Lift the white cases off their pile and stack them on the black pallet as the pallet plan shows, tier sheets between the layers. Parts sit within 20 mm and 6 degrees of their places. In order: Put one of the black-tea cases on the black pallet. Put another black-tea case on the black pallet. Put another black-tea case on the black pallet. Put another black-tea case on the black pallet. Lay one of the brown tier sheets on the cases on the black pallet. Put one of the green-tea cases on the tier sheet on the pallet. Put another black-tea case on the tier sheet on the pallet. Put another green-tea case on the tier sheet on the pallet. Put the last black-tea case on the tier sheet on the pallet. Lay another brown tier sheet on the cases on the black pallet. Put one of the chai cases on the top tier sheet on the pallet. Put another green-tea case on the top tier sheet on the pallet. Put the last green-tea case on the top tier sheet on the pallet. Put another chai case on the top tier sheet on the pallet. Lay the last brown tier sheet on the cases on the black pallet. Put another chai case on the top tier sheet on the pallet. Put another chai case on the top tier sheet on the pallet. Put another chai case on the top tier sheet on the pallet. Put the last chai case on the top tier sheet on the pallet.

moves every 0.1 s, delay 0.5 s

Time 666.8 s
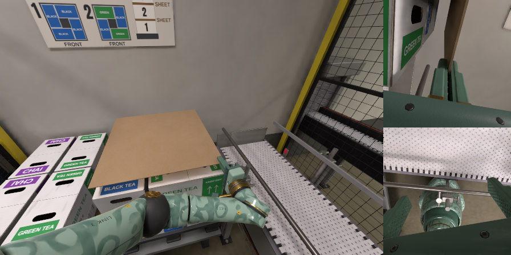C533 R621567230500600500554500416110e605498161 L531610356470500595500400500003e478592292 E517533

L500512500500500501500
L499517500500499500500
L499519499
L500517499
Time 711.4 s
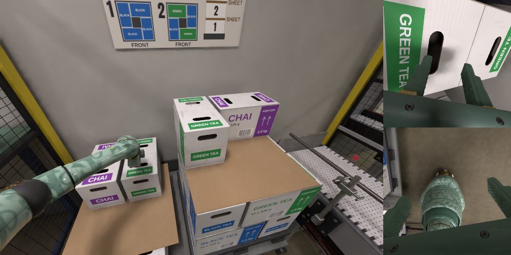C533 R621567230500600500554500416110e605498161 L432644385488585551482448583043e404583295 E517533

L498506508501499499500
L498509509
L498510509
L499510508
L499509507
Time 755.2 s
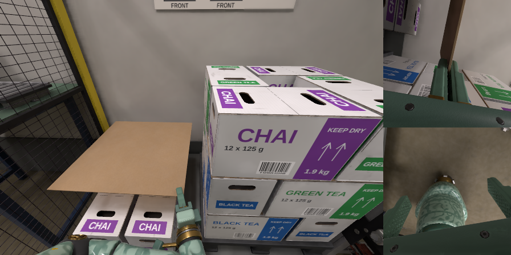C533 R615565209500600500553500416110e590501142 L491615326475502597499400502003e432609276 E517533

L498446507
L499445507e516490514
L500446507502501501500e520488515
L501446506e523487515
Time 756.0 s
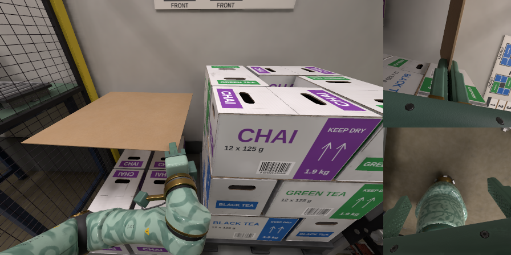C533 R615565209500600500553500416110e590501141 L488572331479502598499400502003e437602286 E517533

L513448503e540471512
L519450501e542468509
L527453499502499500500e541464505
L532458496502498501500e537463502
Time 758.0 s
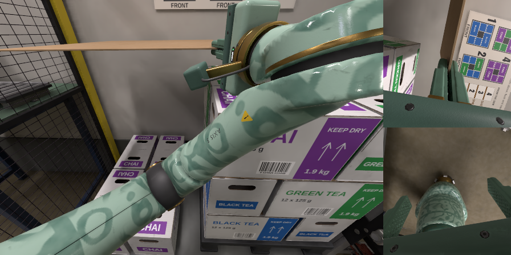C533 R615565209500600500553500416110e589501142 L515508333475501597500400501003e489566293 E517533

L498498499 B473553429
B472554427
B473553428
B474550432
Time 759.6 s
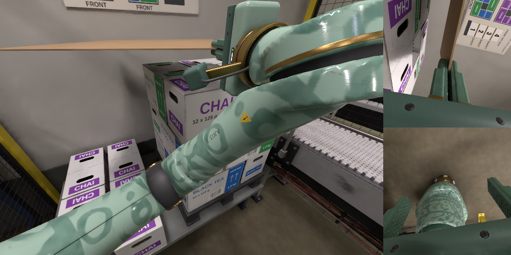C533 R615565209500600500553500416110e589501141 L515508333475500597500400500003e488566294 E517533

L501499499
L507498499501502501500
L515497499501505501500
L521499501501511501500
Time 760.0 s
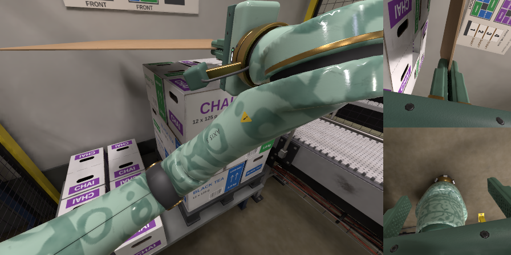C533 R615565209500600500553500416110e590501142 L515508333475500597500400500003e488566294 E517533

L522501503501515501500
L515504506501516501500
L507505507501516500500
L499506508501517500500
L493505509501516501500e467509516
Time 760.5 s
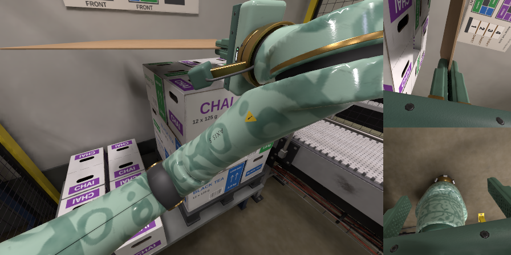C533 R615565209500600500553500416110e590501142 L518507333478500598500400500003e489565293 E517533

L488505510501516501500e462509516
L485505510501516500500e458509515
L481506510502515500500e452510513
L478506511502514500500e448509510
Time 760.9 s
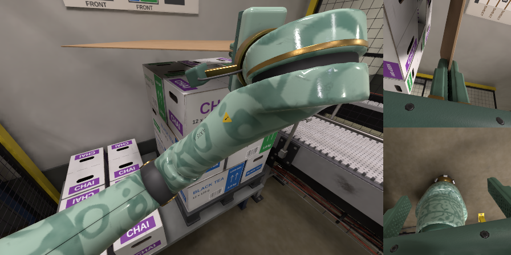C533 R615565209500600500553500416110e589501142 L525509335501500600500400500003e483567297 E517533

L476506511501514500500
L475507511501515500500
L475510511501515500500
L475512510501513500500
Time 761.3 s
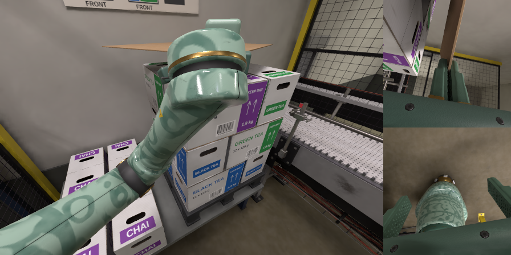C533 R615565209500600500554500416110e589501141 L522512339529501596501400500003e467572303 E517533

L480510508502509500500
L486507505502505500500
L493504502501502499500
hold
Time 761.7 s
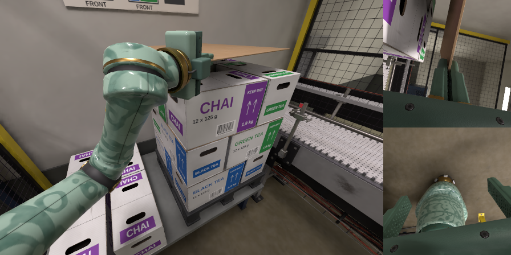C533 R615565209500600500553500416110e589501141 L514515343552501585500400500003e443575306 E517533

hold
hold
L500498499501501499500
L500499499e501503498
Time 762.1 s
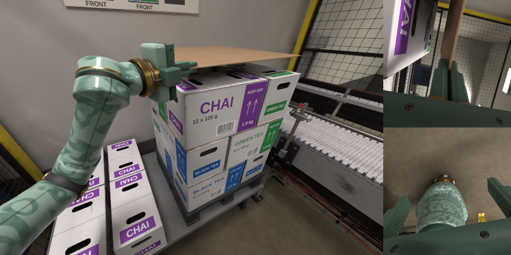C533 R615565209500600500553500416110e589501141 L504520347569500573501400499003e425579302 E517533

L500506500501501500500e500506496
L500512500501502500500e497510493
L500517500500502500500e494512491
L499519500500501500500e495513490
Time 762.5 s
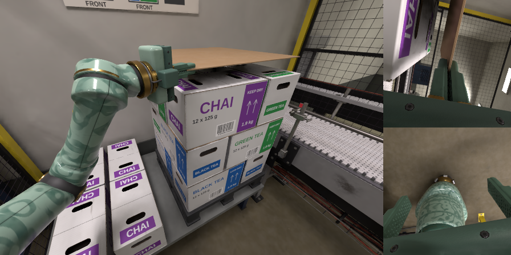C533 R615565209500600500553500416110e589501141 L503521347569500573500400500003e424579302 E517533

L500516499e497512491
L500512499e498508492
L500505499501500500500e499504496
Le500502498
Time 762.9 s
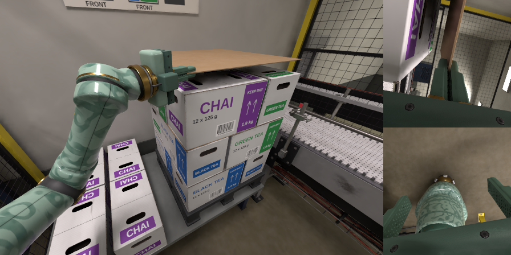C533 R615565209500600500554500416110e589501142 L504523348571500571500400500003e423582300 E517533

hold
hold
L499499499
hold
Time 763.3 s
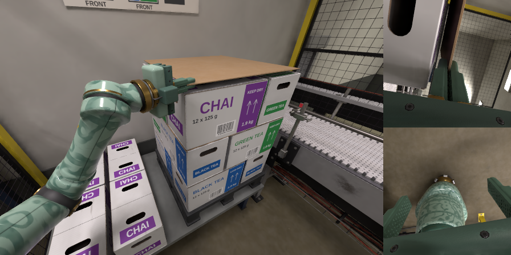C533 R615565209500600500553500416110e589501141 L504531348571501570500400501003e421586296 E517533

L500496499500500500517
L500490499
L500487499501500500533
L499489500
L500496501498500502500
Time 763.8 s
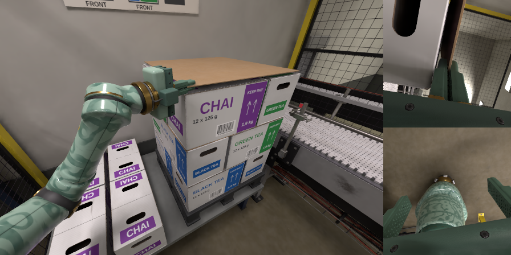C533 R615565209500600500553500415110e589501142 L504531348571502570501400502003e421587296 E517533

L500498501494500505500
L501500501491500509500
L502501501489500511500
L502502501487500513500
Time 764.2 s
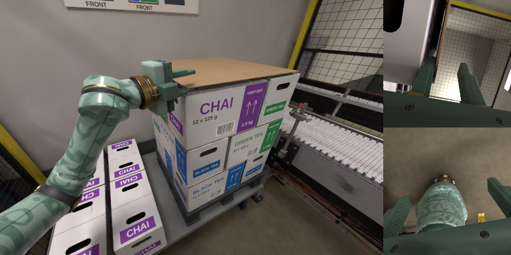C533 R615565209500600500553500415110e590501142 L504527348571502570501400501040e422584299 E517533

L501502500487500513500
L500501499487501513500
L499501499487501514500e506466510
L494501495488500513500
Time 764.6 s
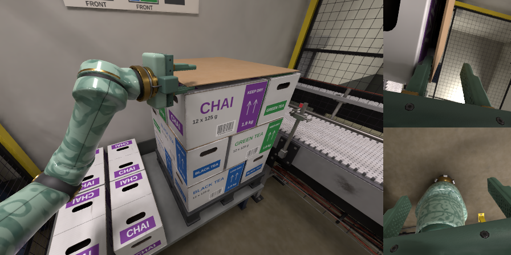C533 R615565209500600500554500416110e589501142 L504527348571509570506400507041e421577302 E517533

L488501488490500510500
L482496482493500506500
L478488479497500503500
L481482480
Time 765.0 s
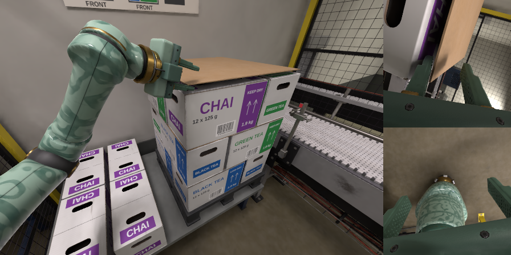C533 R615565209500600500553500415110e590501142 L504528349566538564526407527041e422563308 E517533

L487479486
L493483492
hold
L499498499
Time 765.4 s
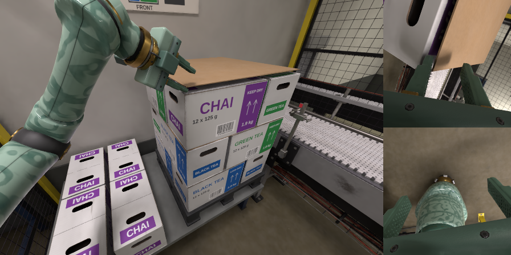C533 R615565209500600500553500416110e590501142 L500528344560556558539417540041e419551309 E517533

hold
hold
hold
L500498499
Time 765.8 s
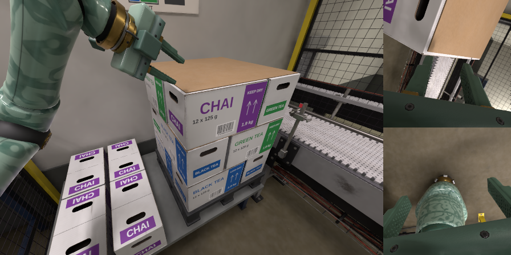C533 R615565209500600500553500415110e590501142 L494521338559557557540418540041e414544308 E517533

R500496499e500497499 L500494499e497492497
R500489498e500489498 L499488498e492482493
R499482498501500500500e502481497 L498481497501500500500e490474489
R499478498e503476496 L498475497e491470488
R500473498e503474497 L500471497e494467488
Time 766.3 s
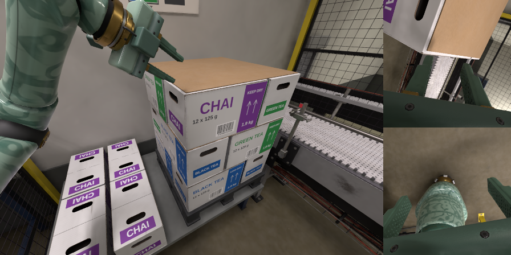C533 R615565209500600500553500416110e590501142 L494520338559557557540418540041e414543308 E517533

R500475499e504475497 L500475499e496471489
R499477500e505476497 L499477499e497474490
R500480500e506478498 L499480500e497478491
R500480500e506479497 L500479499e498478491
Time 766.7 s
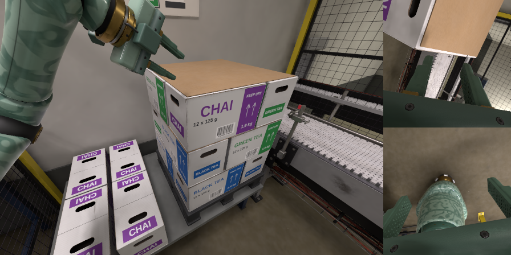C533 R616565210500600501554501416110e590501143 L494519340559557558540418540041e412540307 E517533

R500481500e506480497 L500481500e498479492
R500480499e505479497 L500480500e499479492
R500480500e506479498 L500480500e499479492
R500480500e506479498 L500480499e499479492
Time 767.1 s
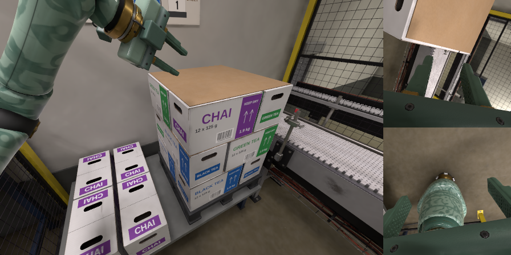C533 R617564216500600501554501416110e594501148 L496518345559557558540418540041e412538308 E517533

R500480500e506479498 L500481499e499479492
R500481500e506479499 L500481501e499479492
R500481500e506478500 L500481501e500479493
R500482500e506478500 L500483501e500480493
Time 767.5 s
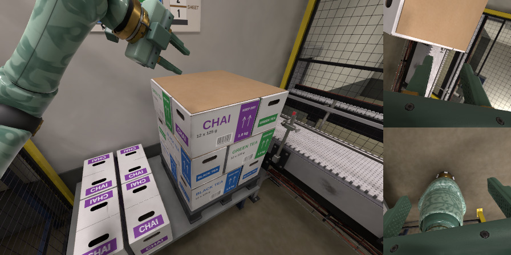C533 R619564220500600501554501416110e598500151 L497518350559557558540418540041e412536309 E517533

R500485501e508480501 L500487501e498482493
R500492501500500500500e506487502 L500494501499500500500e498489495
hold
L500501501
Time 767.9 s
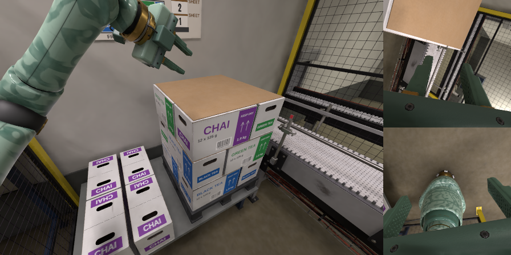C533 R620565226500600501554501416110e602501156 L499519355559557558540418540041e414537311 E517533

hold
L500497499
hold
B501500501
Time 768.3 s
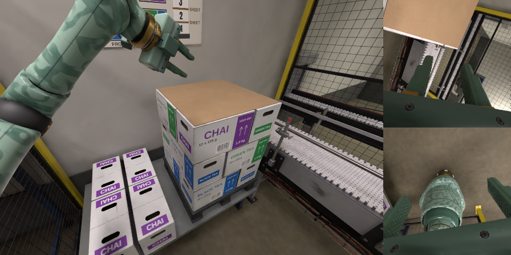C533 R622568230499600500554501416110e606500161 L500523360559557557540418541041e415538312 E517533

B504498504
B508496508
B512494512
B516493516
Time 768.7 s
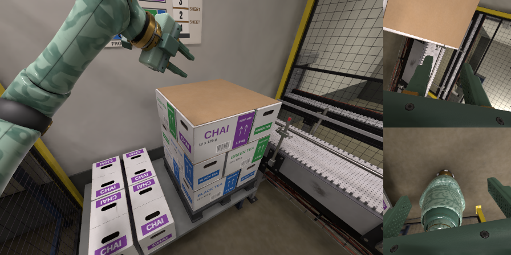C533 R621568230499600500554501416110e606500160 L500523360559557557540418541041e415538312 E517533

B519491520
B522489523
B525488525
B527488527
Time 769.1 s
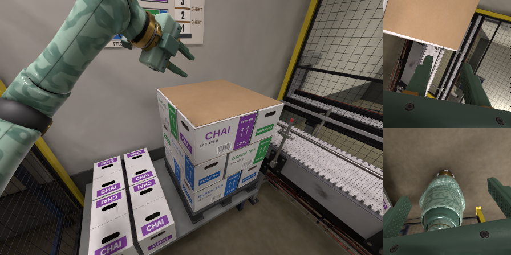C533 R621568230500600501554501416110e605500159 L500523360559557557540418541041e415538312 E517533

B528488528
B528487528
B528487527
B527488526
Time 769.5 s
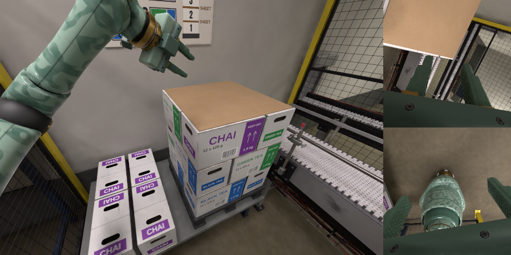C533 R622568230500600501554501416110e606500160 L500523360559557557540418541041e415538312 E517533

B524489525
B522490522
B519491519
B515493515
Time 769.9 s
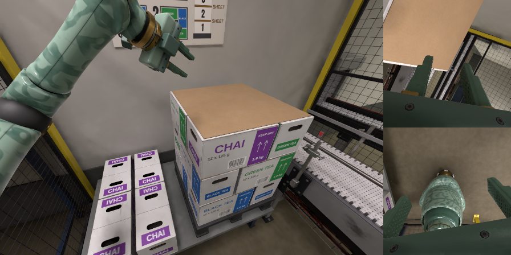C533 R621568230500600500554501416110e604500158 L500523360559557557540418541041e415538312 E517533

B511495511
B507497507
hold
hold
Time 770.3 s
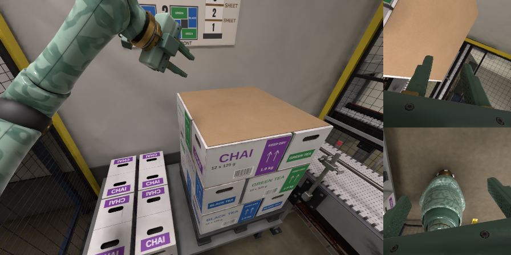C533 R621568230500600500554501416110e605500159 L500523360559557557540418541041e415538312 E517533

hold
hold
L499500499
L493503493499498500500
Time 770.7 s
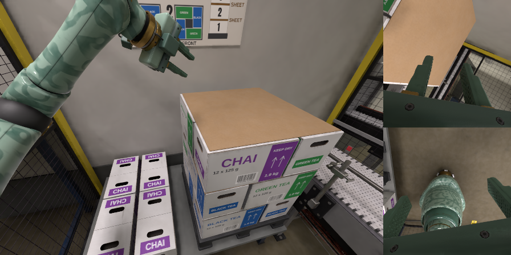C533 R621568230499600500554501416110e606500160 L500523360559557557540418541041e415538312 E517533

L487508487498495501500
L484522484497492501500
L483537484496491501500
L484548485495490501500
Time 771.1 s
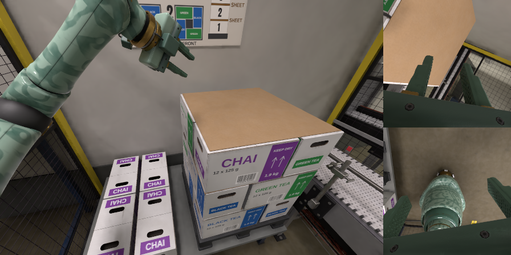C533 R621568230500600501554501416110e606500160 L500523360559557557540418541041e415538312 E517533

L485552485495489502500
L486554486496490502500
L487554487496490502500
L488554487495490502500
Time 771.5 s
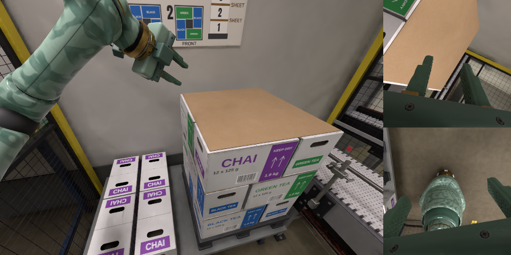C533 R621568230499600501554501416110e606500160 L495529354553560560537420546041e409538310 E517533

L488554487495490502500
L488554487496490501500
L488554487496491501500
L488554487496491502500
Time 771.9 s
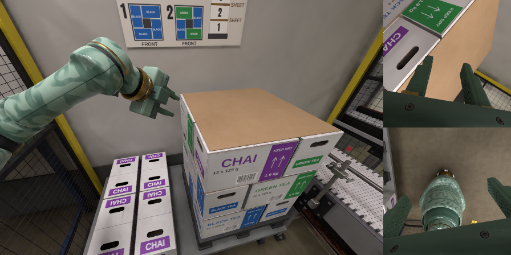C533 R621568230499600501554501416110e606500160 L489549349544564563532423555041e400546305 E517533

L488554486496490502503
L488554486496490501500
L488553485496491501500
L488553485496491502500
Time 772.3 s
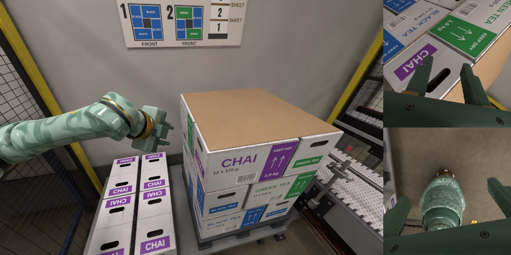C533 R621568230499600501554501416110e606500160 L483575343532569565523428565041e396554301 E517533

L488553485496491502500
L488553485496491501500
L488553485496491501500
L487554485496491501500
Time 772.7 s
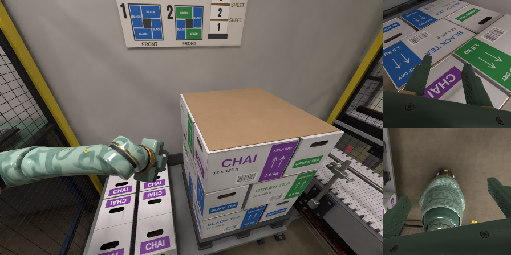C533 R621568230499600501554501416110e606500160 L479596338523573565516431571044e394563298 E517533

L488554485496491501500e504520491
L488553486496491501500e506519492
L488553487496491501500e507520492
L488554487496492501500e508520491
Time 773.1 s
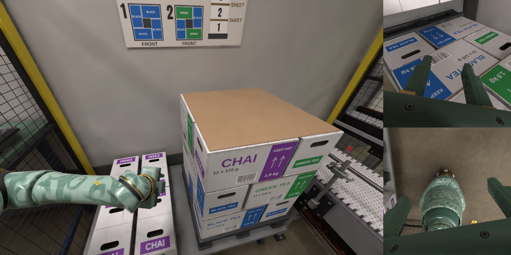C533 R621568230499600501554501416110e606500160 L474619331513577563507436577044e395573294 E517533

L489553488497492501500e509520491
L488553489497492501500e511520491
L488554491497493501500e513519492
L490551495497494501500
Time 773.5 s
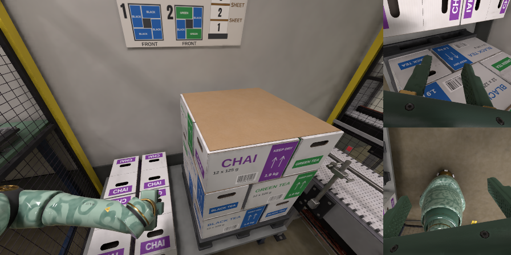C533 R621568230500600501554501416110e606500160 L468645325502581559496441581044e396582290 E517533

L491547499497495501500
L493539505498496500500
L495531511
L497523512
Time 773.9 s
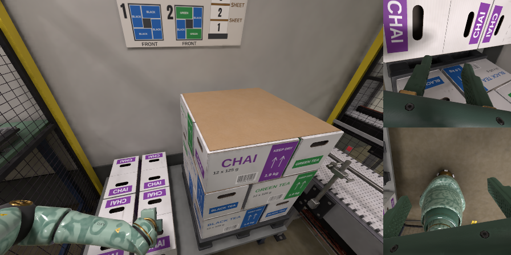C533 R621568230500600501554501416110e606500160 L463669320493583555487445582044e400591286 E517533

L498516511
L499507507
hold
hold
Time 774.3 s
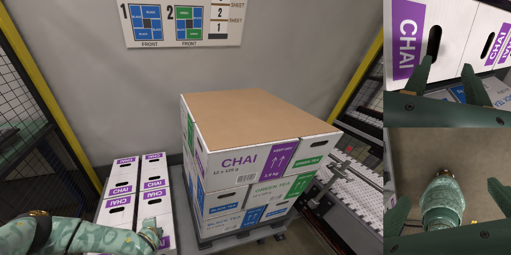C533 R621568230500600501554501416110e606500160 L459688321489585552481447583044e407598284 E517533

hold
L499504503
L498509506
L498511507
